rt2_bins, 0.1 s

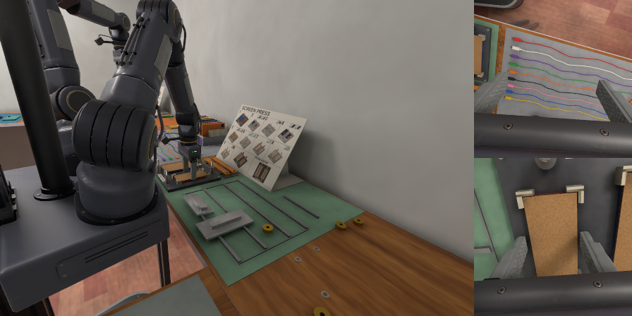R 379 76 36, 0 0 -100, 18 98 0, 65. L 321 482 364, 0 0 -100, 0 100 0, 110. Base. Camera -60 -624 408, 66 66 -35, 72 -69 4

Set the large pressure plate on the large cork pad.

0 127 124 139 128 128 128 169 128 128 128 128 128 128 0 128 128 128
